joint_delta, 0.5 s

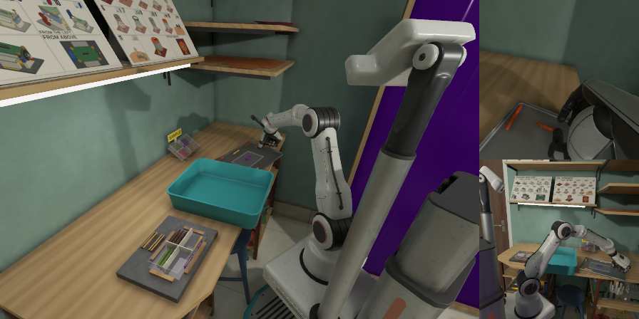R joints 20 28 87 -45 35 77, 765 -297 25, 36 11 -93, 30 -95 0, 3, tips 24 49 155, 25 84 157, 9 62 106, -14 57 93, -30 56 85. Torso joints 316. Base. Camera -177 585 652, 69 -52 -49, -58 -81 4

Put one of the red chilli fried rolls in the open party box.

R491517516419488600501t500499500i500500500m500500500r500500500l501500500 B500500500
